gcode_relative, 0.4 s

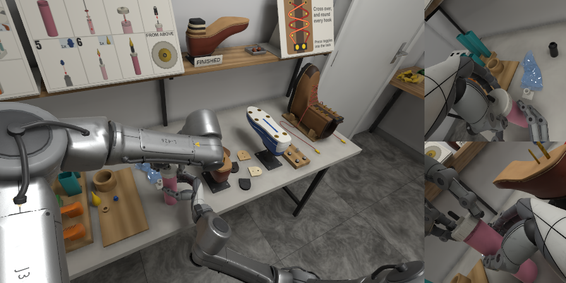R 626 0 109, 76 64 -13, 64 -77 -1, 40, tips 13 19 134, 25 74 136, 6 75 135, -11 76 131. L 628 5 178, 1 0 -100, -64 -77 0, 51, tips 13 -15 134, 26 -82 136, 7 -84 136, -11 -43 71. Base. Camera 176 118 713, 64 -37 -67, -44 -89 7

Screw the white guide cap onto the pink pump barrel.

T1 G91 G1 X0.0 Y0.0 Z0.0 A0.0 B0.0 C0.0 S24.8
T2 G91 G1 X0.2 Y-0.1 Z0.2 A0.1 B0.1 C-27.5 S32.7
T2 M100 (thumb) 1.7 -29.9 -6.8
T2 M100 (index) -1.0 12.1 -2.9
T2 M100 (middle) -0.6 14.0 -4.2
T2 M100 (ring) 0.0 -0.4 -4.5
